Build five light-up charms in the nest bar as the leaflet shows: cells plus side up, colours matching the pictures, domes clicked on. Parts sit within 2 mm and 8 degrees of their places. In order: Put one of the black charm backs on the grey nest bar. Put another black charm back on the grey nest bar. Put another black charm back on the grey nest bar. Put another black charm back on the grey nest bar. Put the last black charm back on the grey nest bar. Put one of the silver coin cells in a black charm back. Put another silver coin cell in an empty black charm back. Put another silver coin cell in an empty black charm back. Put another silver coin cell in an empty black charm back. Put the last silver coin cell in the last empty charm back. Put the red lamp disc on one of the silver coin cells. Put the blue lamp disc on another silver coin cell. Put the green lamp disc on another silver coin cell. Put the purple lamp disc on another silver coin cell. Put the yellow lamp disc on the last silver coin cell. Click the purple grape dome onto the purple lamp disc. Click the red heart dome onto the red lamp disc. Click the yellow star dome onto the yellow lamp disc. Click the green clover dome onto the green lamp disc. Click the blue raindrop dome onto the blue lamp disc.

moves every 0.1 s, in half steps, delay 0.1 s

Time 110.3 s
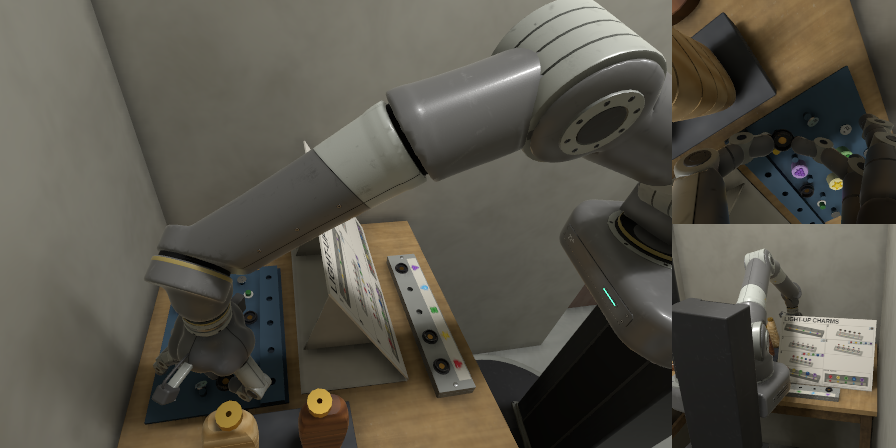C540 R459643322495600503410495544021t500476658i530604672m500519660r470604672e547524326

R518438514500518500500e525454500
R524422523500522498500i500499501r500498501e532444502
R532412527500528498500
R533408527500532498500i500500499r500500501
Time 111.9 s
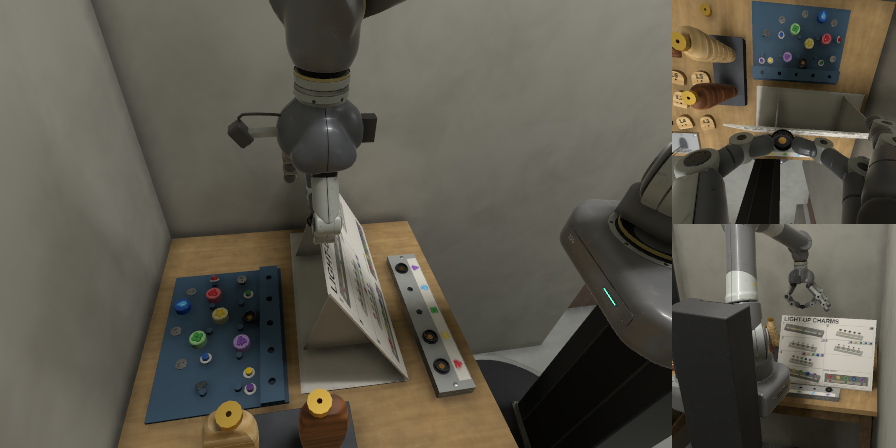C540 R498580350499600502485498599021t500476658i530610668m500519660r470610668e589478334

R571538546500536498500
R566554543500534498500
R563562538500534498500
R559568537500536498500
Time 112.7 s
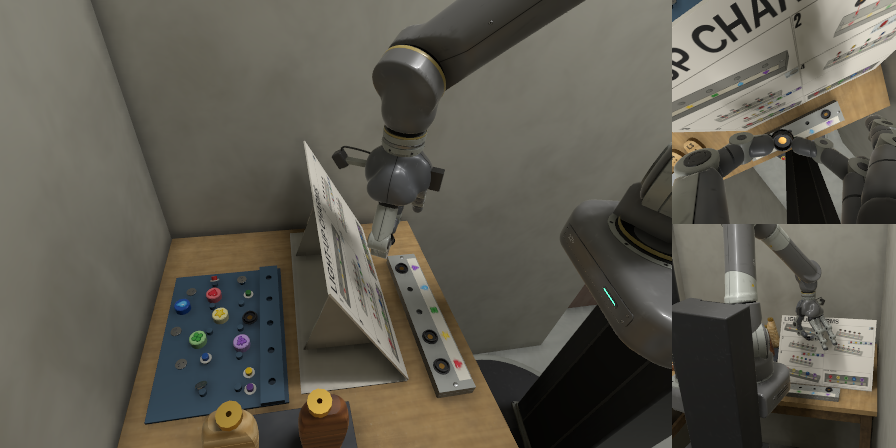C540 R526606367501600500540500592021t500476658i530610668m500519660r470610668e597474339

R551584532500534500500
R549584531500532502500
R549580529500530502500
R544572526500526500500
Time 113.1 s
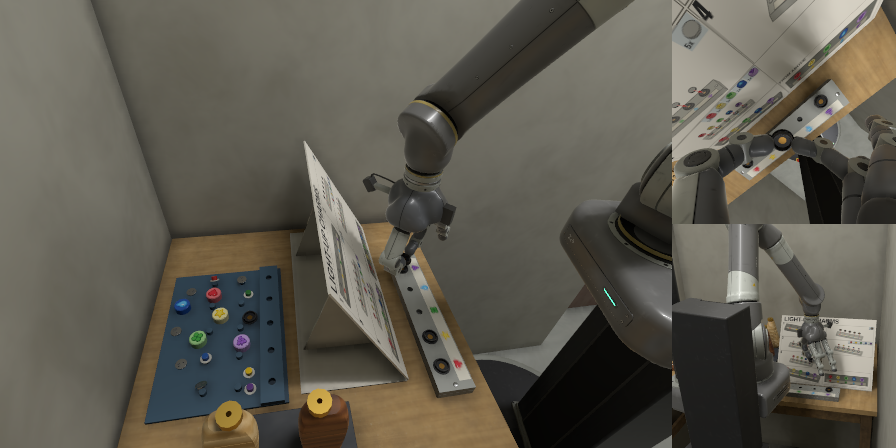C540 R538625374500600500562500578020t500476658i530610668m500519660r470610668e588478338

R534562522500520500500
R525548516500514502500
R517536510500508502500
R509530504500504500500
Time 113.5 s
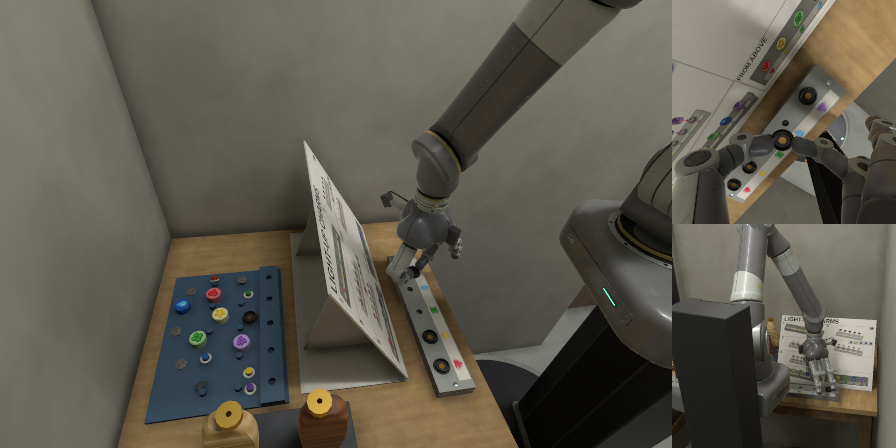C540 R545638379500600500573500569020t500476658i530610668m500519660r470610668e578483341

R502524501
R498514500
hold
hold
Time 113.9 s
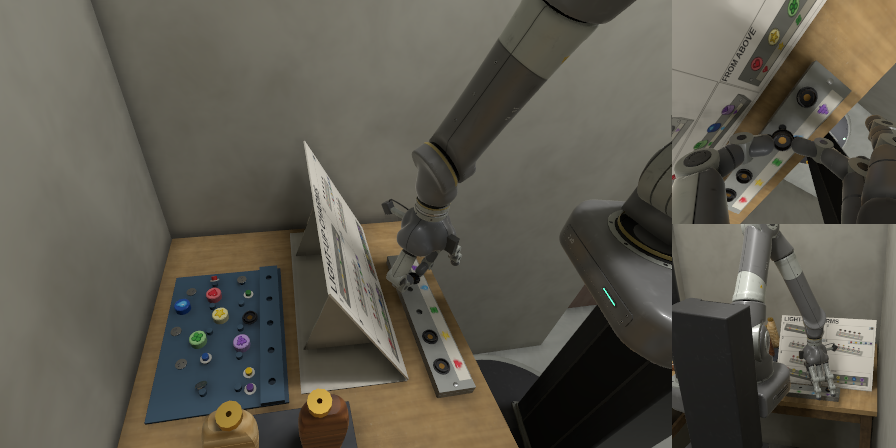C540 R545643379500600500573500568020t500476658i530610668m500519660r470610668e573486343

hold
R500508498
R500516498
R500522500
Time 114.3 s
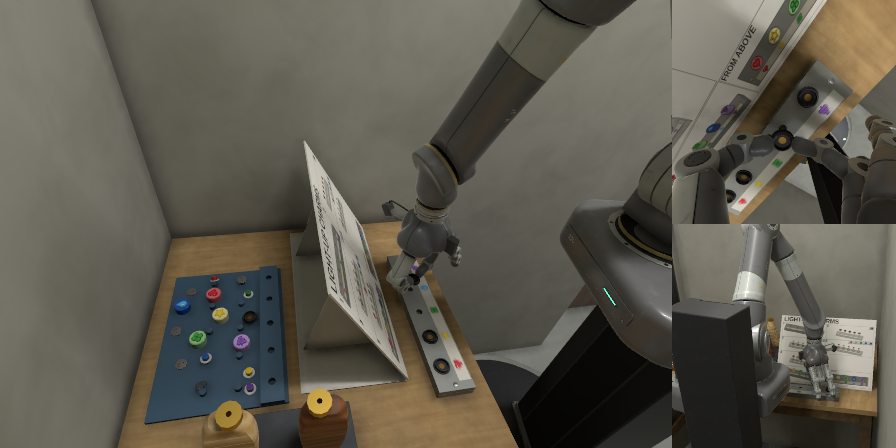C540 R545644379500600500573500568020t500476658i530610668m500519660r470610668e573486344

R500524500
R500520502
R500516500
R500512500
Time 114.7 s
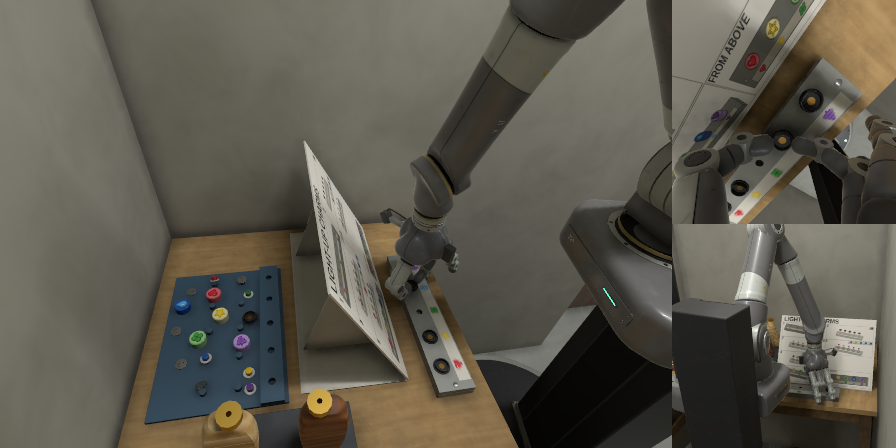C540 R545649379500600500573500568020t500476658i530610668m500519660r470610668e569489346

R502510500t500502499m500496498
Rt500501500m500499500
Rt500499500m500501500
R500500500t500498500m500502500
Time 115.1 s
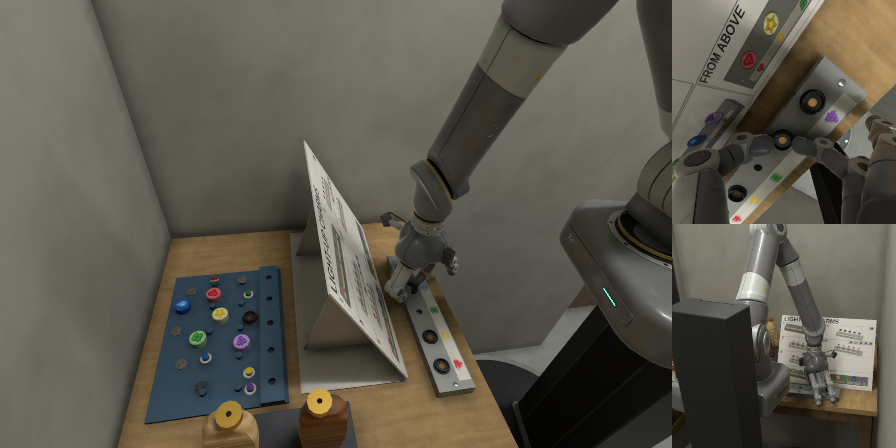C540 R545651379500600500573500568021t500476658i530610668m500520660r470610668e567490347

Rt500496500m500504500
Rt500495500m500505500
Rt500497500i500503498m500505500r500503498
Rt500499500i500509494r500509494
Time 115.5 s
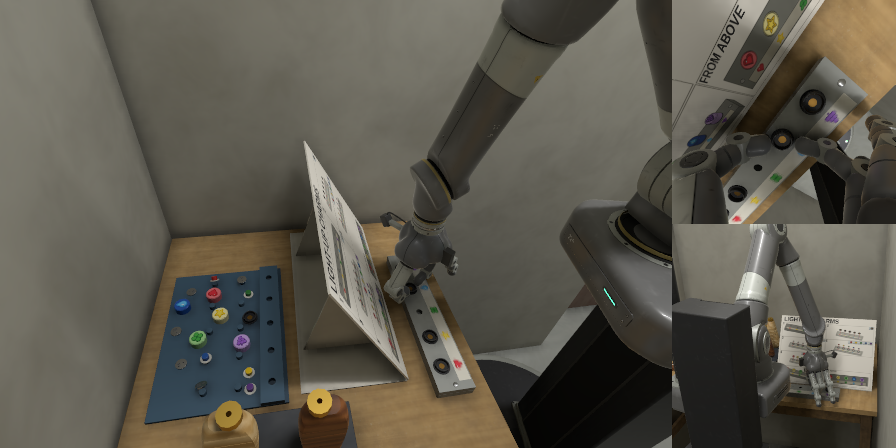C540 R545651379500600500573500568029t500472658i530610668m500524661r470610668e567490348

Ri500511492r500510493
Ri500510493r500509493
Ri500506495r500506495
Ri500504497r500504496
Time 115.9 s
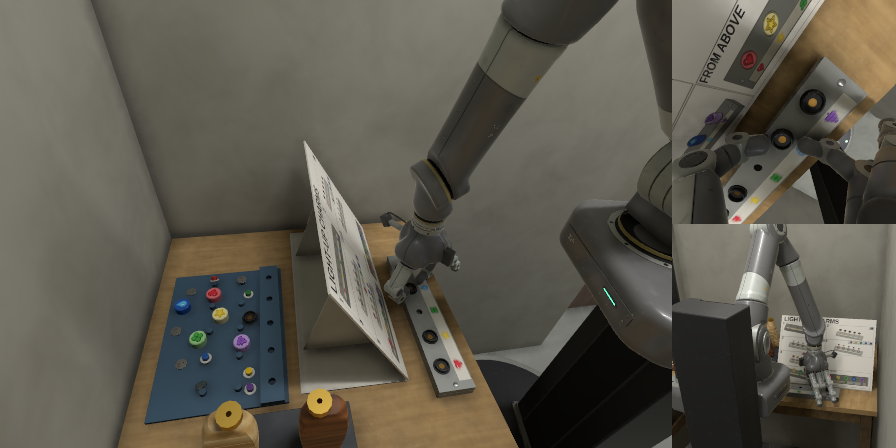C540 R545651379500600500573500568032t500471658i530622659m500526661r470621660e567490348

Rr500503498
Ri500501499
hold
R500498500
R500488500
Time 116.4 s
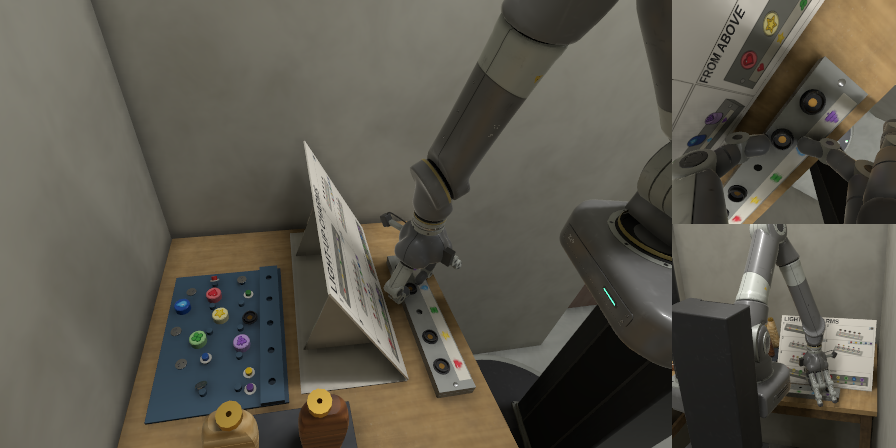C540 R545651379500600500573500568032t500471658i530624657m500526661r470625657e567490348

R498476499
R489466499500494500500
R479456499500488500500
R468442498500484500500
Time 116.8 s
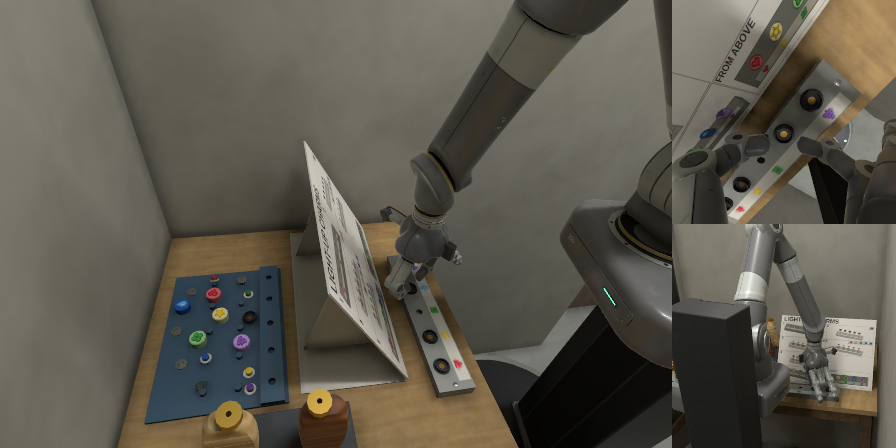C540 R544646379500600500572500570032t500471658i530624657m500526661r470625657e571488345

R461430493500478500500
R455418493500474500500
R451412492502470500500
R448412490501468498500
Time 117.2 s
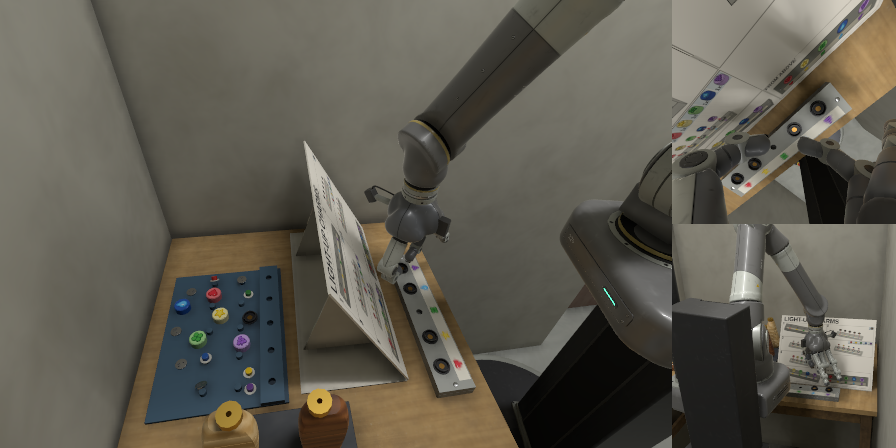C540 R536630378499600500560501580032t500471658i530624657m500527661r470625657e581481340

R448412488500466498500
R445412487500466500500
R443412487500466500500
R440416484500464498500
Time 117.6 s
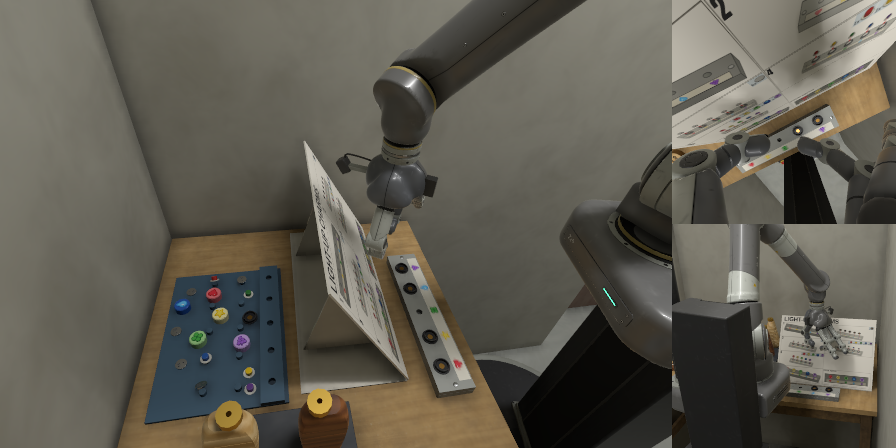C540 R524610375499600500538500593032t500471658i530624657m500527661r470625657e591476340

R436418483500464498500
R431424480498464499500
R427430479498464500500
R418444477500464500500
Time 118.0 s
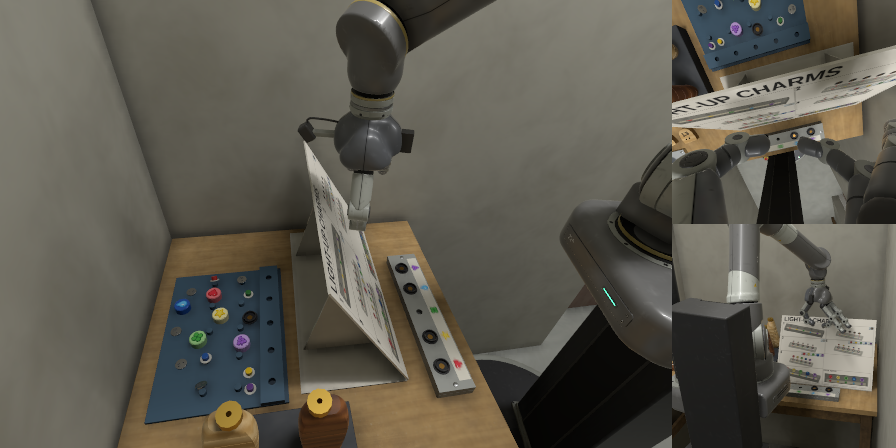C540 R509590371500600500507500600032t500471658i530624657m500527661r470625657e591476342

R411460475500466500500
R409488475498470500500
R412514477498470500500
R418544479500470500500
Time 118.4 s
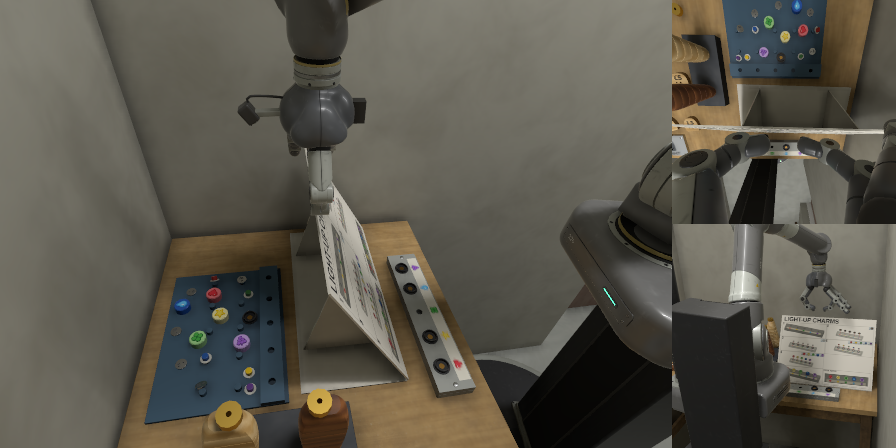C540 R492583367500600500485500599032t500471658i530624657m500527661r470625657e581481340

R425566482500472500500
R434580484499476502500
R443588487499480502500
R454594491499488502500
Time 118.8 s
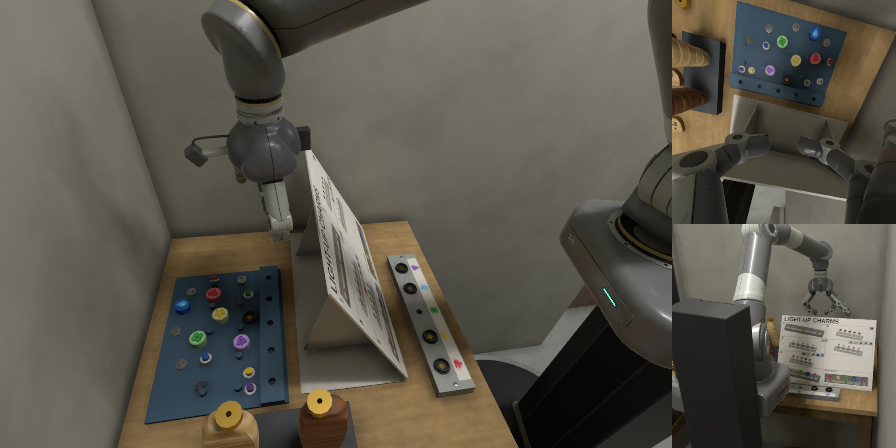C540 R475596363501600500464500593032t500471658i530624657m500527661r470625657e565494339

R460600489
R467602490
R471602493
R478600493
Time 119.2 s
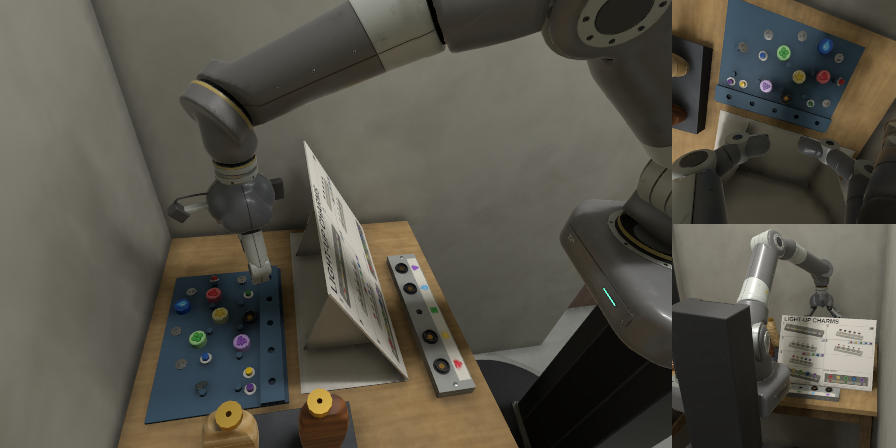C540 R466617361502600500459501591032t500471658i530624657m500527661r470625657e552508339

R482598494
R489584497
R495568497
R500548500
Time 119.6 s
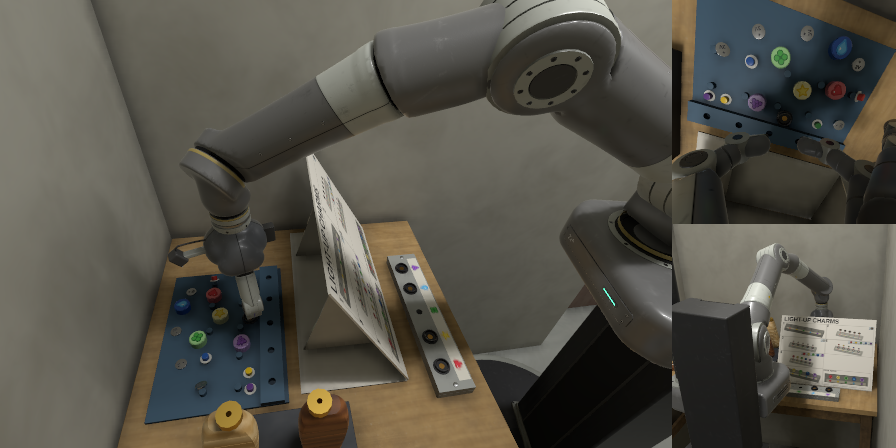C540 R462638359501600500459501591032t500471658i530624657m500527661r470625657e545520339

R500532500
R500516500
hold
hold
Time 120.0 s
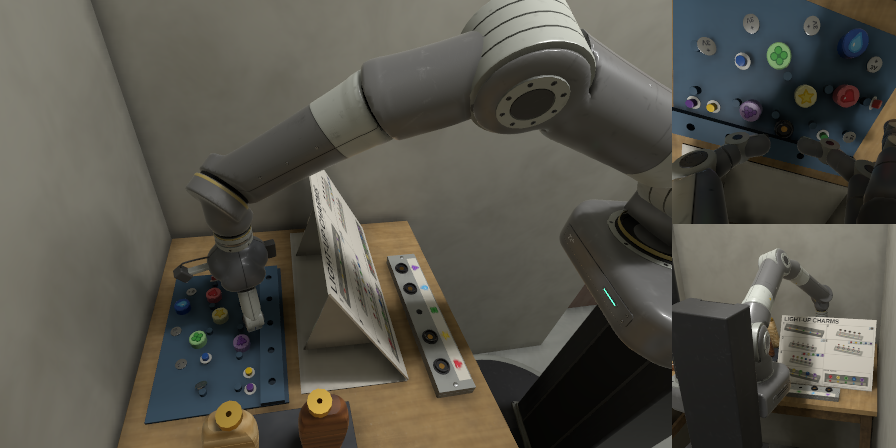C540 R461645359501600500459500591032t500471658i530624657m500527661r470625657e543524339

hold
R500508500
R500514500
R500520500
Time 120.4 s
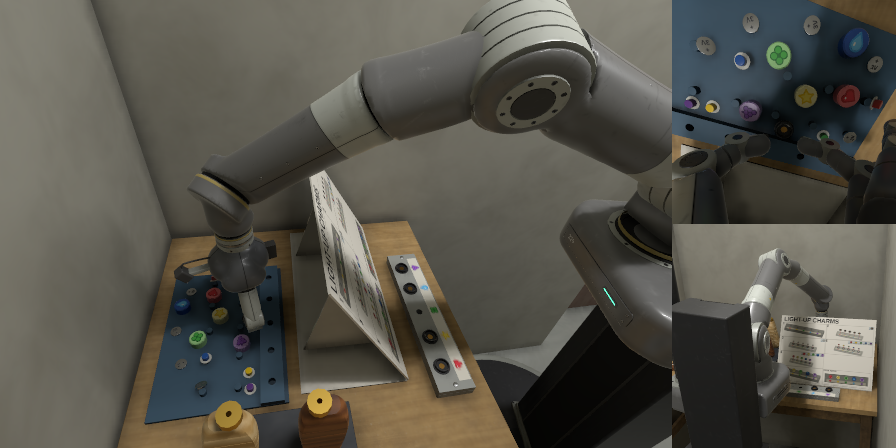C540 R461646359500600500459500591032t500471658i530624657m500527661r470625657e543524339

R500522500
R500524500e494516493
R500520500
R500516500
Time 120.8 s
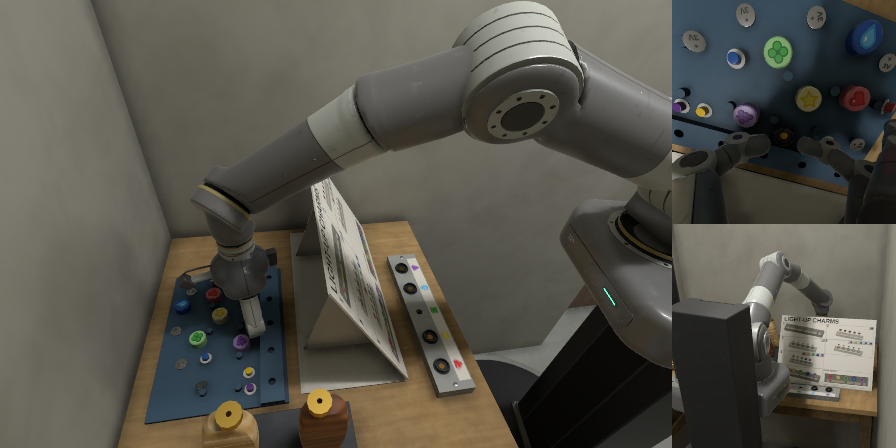C540 R461651359501600500460500591032t500471658i530624657m500527661r470625657e541528339

R500510502
hold
hold
hold
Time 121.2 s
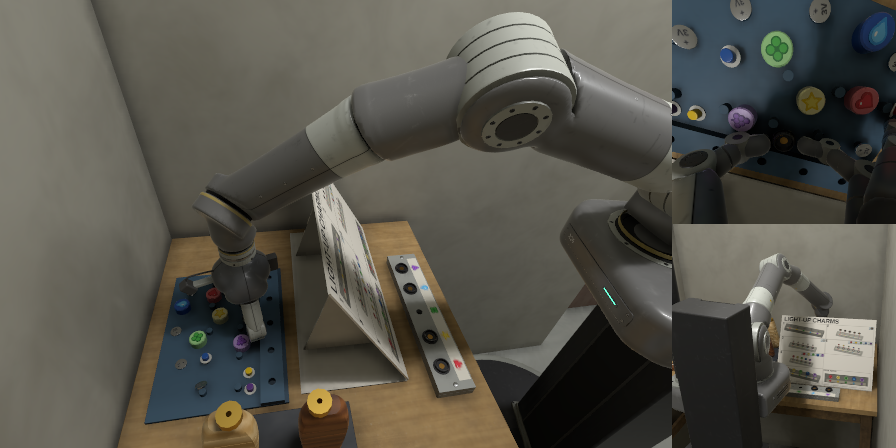C540 R462653359500600500460500591032t500471658i530624657m500527661r470625657e541529339

Rt500505500m500494500
hold
Rm500494500
Rt500503500m500495500
Rt500499499m500497498
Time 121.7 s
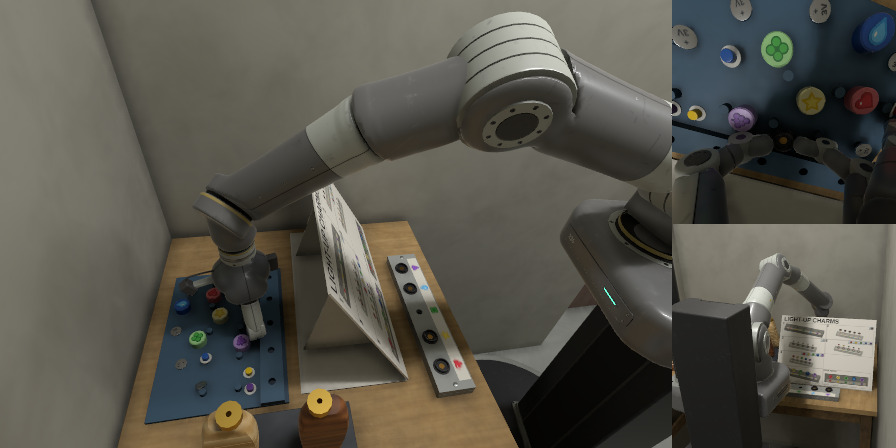C540 R462653359500600500459500591023t500475658i530624657m500522661r470625657e541529339

Rt500501498i500496503m500495497r500498502
R500498500i500493506r500495504
R500488500t500503499i500492506m500495499r500494505
R500478500i500493505m500496499r500495504
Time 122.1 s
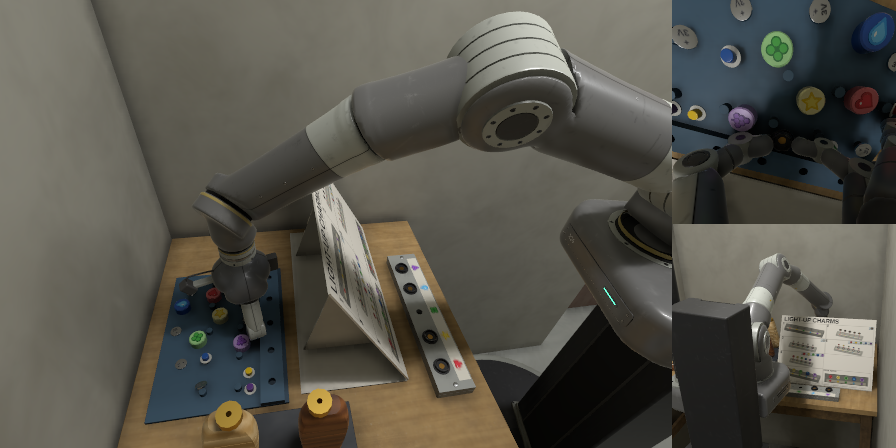C540 R462653359500600500459500591021t500475657i530621660m500519659r470622659e541529339

R500470500i500493505r500494505
R500470500t500504499m500495498
R500476500
R500484500i500498501r500500499
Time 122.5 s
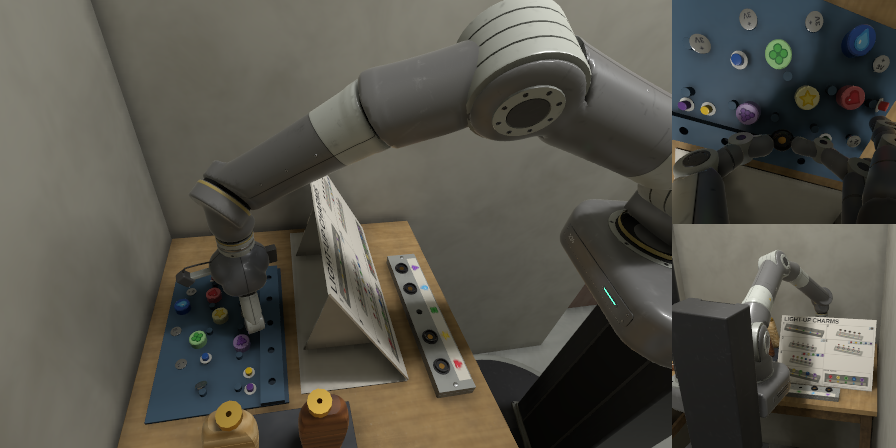C540 R462647359500600500459500591021t500475657i530612666m500519660r470615665e542525339

hold
Rm500495498r500499500
Rr500496503
hold
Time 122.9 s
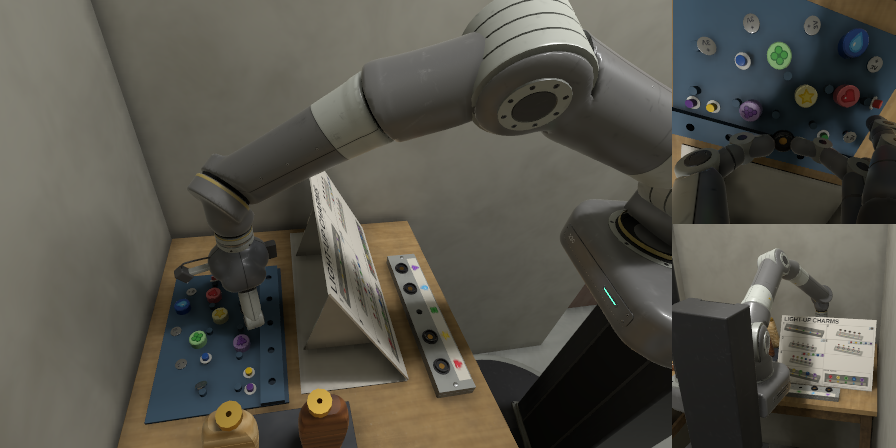C540 R461645359500600500459500591018t500476658i530610667m500518660r470614665e543524338

R500492502
R502478501
R507458502
R511440503
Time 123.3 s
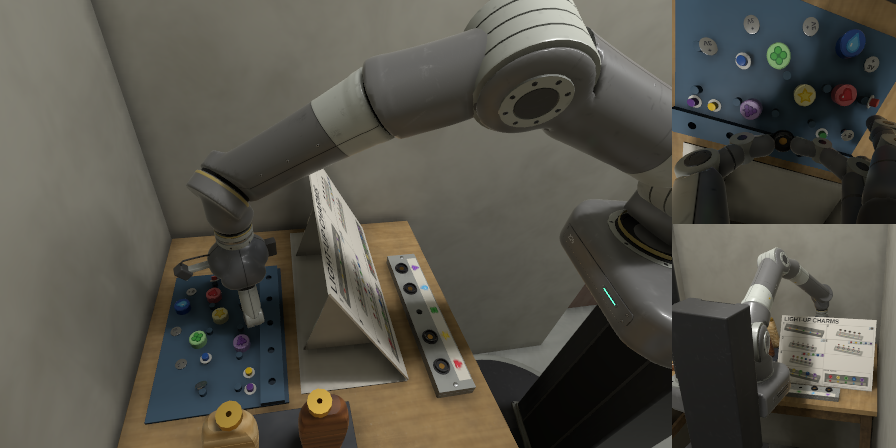C540 R462643359500600500460500591018t500476658i530610667m500518660r470610668e543523339

R513422503
R517408504
R521400503
R524396504
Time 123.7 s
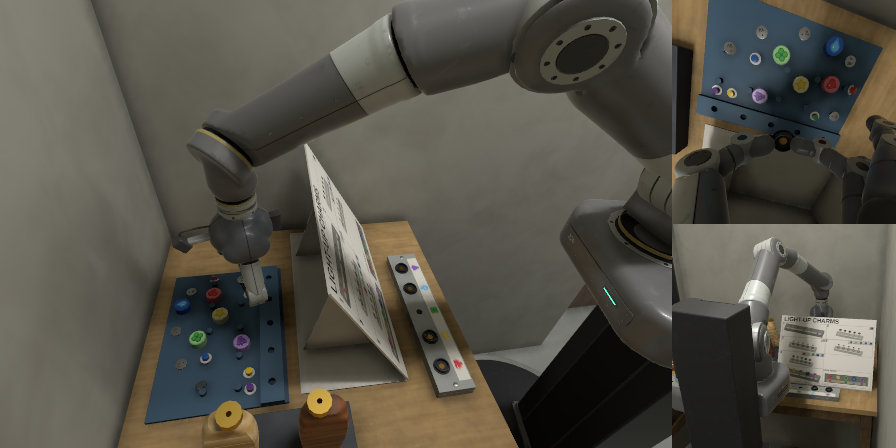C540 R465624360500600500460500591018t500476658i530610667m500518660r470610668e552508338

R526396504
R530396505
R536400505500506498500
R543402506500516498500
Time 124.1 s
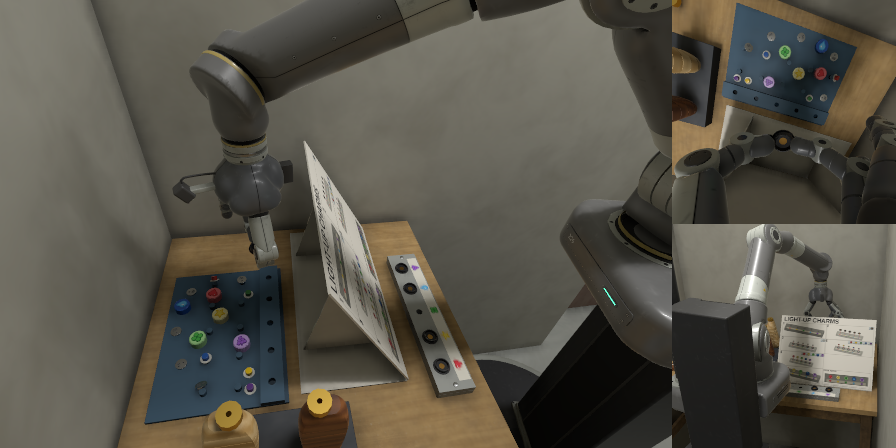C540 R472601361499600500460500592018t500476658i530610667m500518660r470610668e563495339

R552408510501524498500
R563420513501526498500
R574440516500528498500
R584466522500530498500
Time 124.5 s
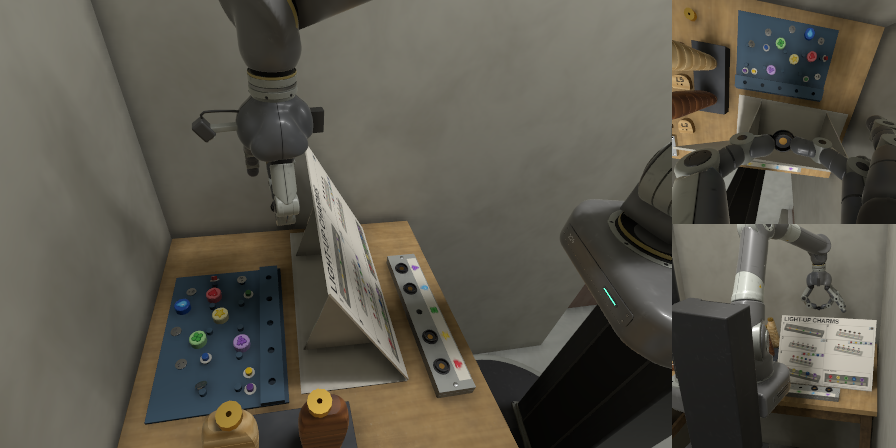C540 R482583363499600500475500597018t500476658i530610667m500518660r470610668e575486339

R591496525499532496500
R595522526501534496500
R591544525501534498500
R586558522500536498500
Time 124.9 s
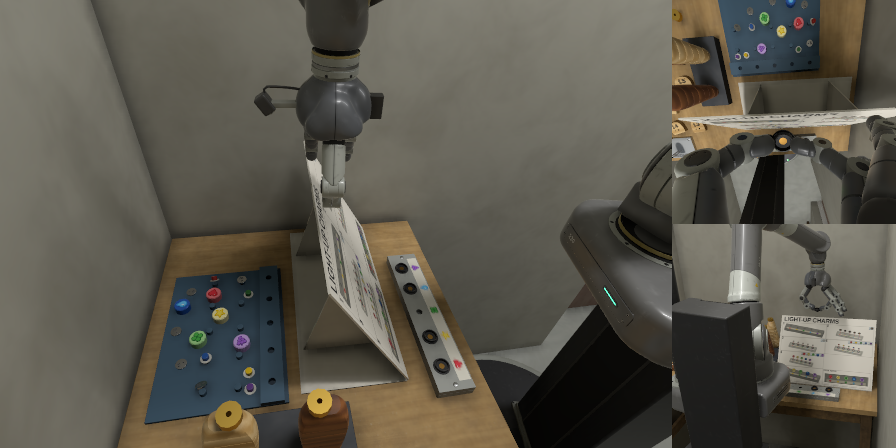C540 R502581368500600500499500600018t500477658i530610667m500518660r470610668e590476342

R582566521500536498500e532490502
R577572518502536500500
R573578513502536500500
R568580510500536500500
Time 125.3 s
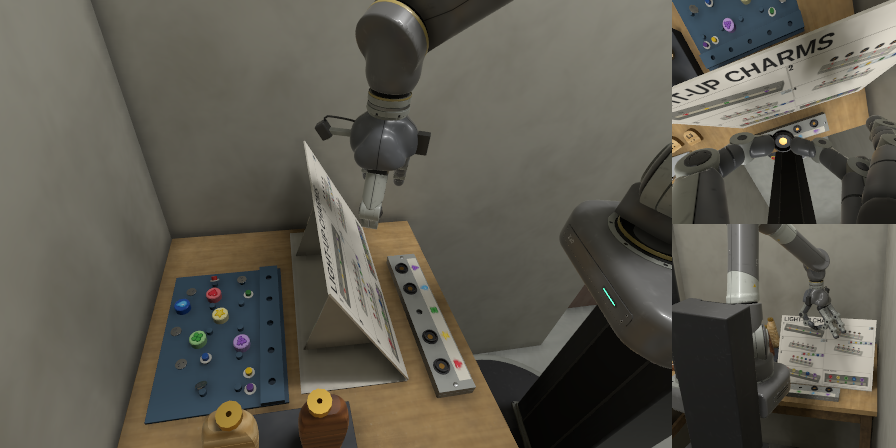C540 R520596372500600500527500596018t500477658i530610667m500518660r470610668e598473343

R564584507500536498500
R560586501502536500500
R556588494502534500500
R554590486500532500500
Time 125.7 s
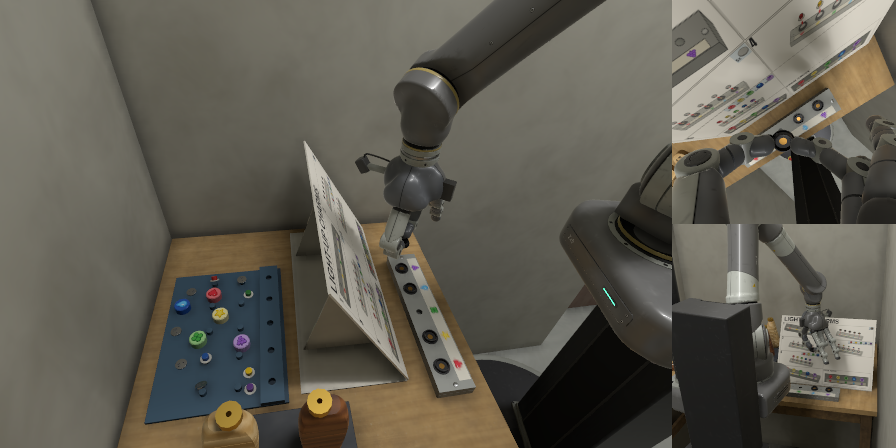C540 R535615374500600500553500585018t500477658i530610667m500518660r470610668e595474341

R545588481500530500500
R537584474500526502500
R527572468500522502500
R517556469500518500500
